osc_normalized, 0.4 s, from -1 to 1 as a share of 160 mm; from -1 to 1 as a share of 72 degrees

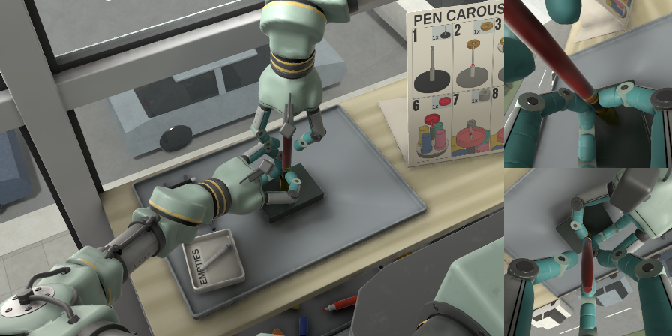R 518 22 162, 3 0 -100, 88 48 2, 27, tips 0 -21 146, 18 11 146, -19 11 147. L 529 19 70, 25 -91 -34, -96 -27 0, 6, tips 0 20 132, 5 -4 133, -5 -4 133. Base. Camera -8 326 832, 57 -26 -78, -44 -90 -2

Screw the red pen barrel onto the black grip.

[0.000, 0.000, 0.000, -0.001, 0.001, -0.008, 0.64, 0.000, 0.014, 0.000, -0.008, -0.004, 0.000, 0.016, -0.011, -0.001, 0.000, 0.000, 0.000, 0.000, 0.000, 0.000, 0.83, 0.000, 0.000, 0.000, 0.000, 0.000, 0.000, 0.000, 0.000, 0.000, 0.000, 0.000, 0.000]
